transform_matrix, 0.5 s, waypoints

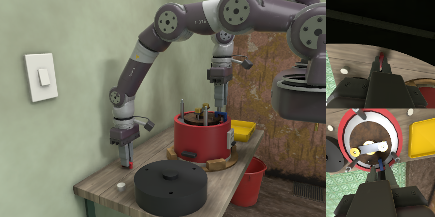R 321 -12 200, -1 -1 -100, 0 -100 1, 27. L 560 218 27, 0 0 -100, 1 -100 0, 10. Base. Camera 59 804 402, 50 -83 -25, -86 -51 -3
right matrix: 1.000 0.005 -0.007 0.321 0.005 -1.000 -0.005 -0.012 -0.007 0.005 -1.000 0.200; gripper: 0.027
left matrix: 1.000 0.012 0.004 0.560 0.012 -1.000 -0.003 0.218 0.004 0.003 -1.000 0.027; gripper: 0.010
base: 0.000 0.000 0.000

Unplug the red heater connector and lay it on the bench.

right matrix: 1.000 0.005 -0.007 0.321 0.005 -1.000 -0.005 -0.012 -0.007 0.005 -1.000 0.199
left matrix: 1.000 0.004 0.009 0.559 0.004 -1.000 -0.004 0.217 0.009 0.004 -1.000 0.021; gripper: 0.000
